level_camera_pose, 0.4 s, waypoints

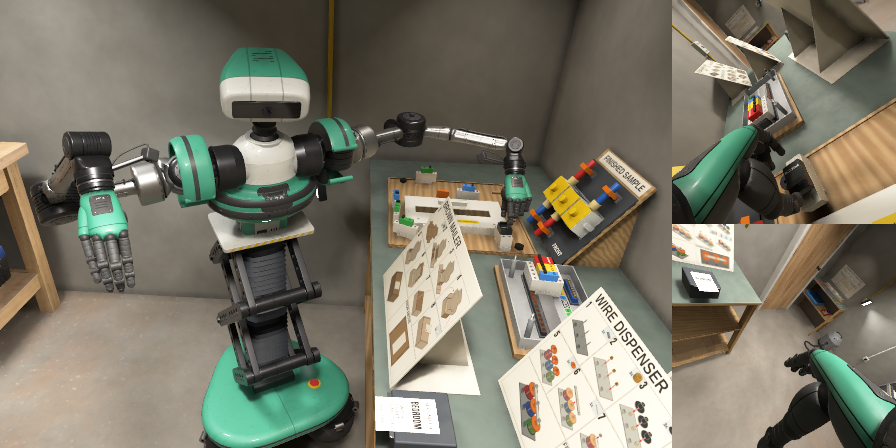R -374 516 748, 0 100 0, 45 0 -90, 96, tips 15 -12 123, 21 106 124, 4 106 125, -13 107 122, -28 104 102. L 547 723 1340, 1 100 -2, 6 2 100, 38, tips 15 -10 124, 15 -82 125, 6 -44 74, -10 -40 66, -22 -39 59. Base. Camera 826, 1 49 87, 100 -3 0
R406629437500600500545500410096t500500500i500500500m500500500r500500500l500500500 L637681585501600498506502600038t500500500i500500500m500500500r500500500l500500500 B500500500

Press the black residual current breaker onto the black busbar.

R407629437 L638688586501600498504502600038t499500500i499499500r500499499
